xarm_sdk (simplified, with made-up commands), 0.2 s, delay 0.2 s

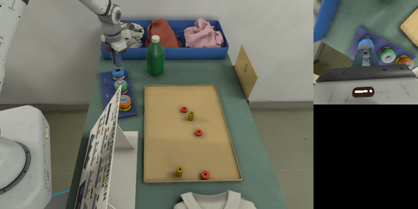R 466 411 95, 0 0 -100, 43 -90 0, 18. Base. Camera 365 -398 720, 22 62 -75, 95 -32 1
arm.set_servo_cartesian([465.9, 411.4, 94.7, -179.9, 0.1, 25.5])
arm.set_gripper_position(140)
base.move(0.0, 0.0, 0.0)

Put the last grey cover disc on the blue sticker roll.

arm.set_servo_cartesian([465.9, 412.8, 80.2, -182.5, 0.1, 25.5])
arm.set_gripper_position(103)
base.move(0.2, 0.0, 0.0)
